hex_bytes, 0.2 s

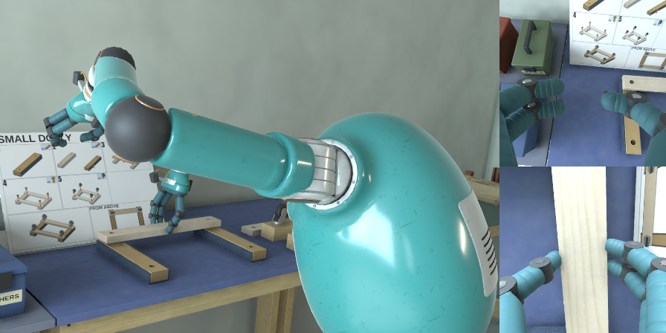R -185 482 1548, -20 96 -17, -65 0 76, 42, tips 0 -29 145, 12 30 146, -12 30 146. L -352 224 1247, -47 71 52, 74 0 67, 34, tips 0 26 130, 12 -25 131, -12 -24 130. Base. Camera 535, 2 19 98, 100 -9 0

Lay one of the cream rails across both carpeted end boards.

7F28068347FC81A7FDC82800800800800800800800800800800800800800800800BB0800800800800800800800800800800800800
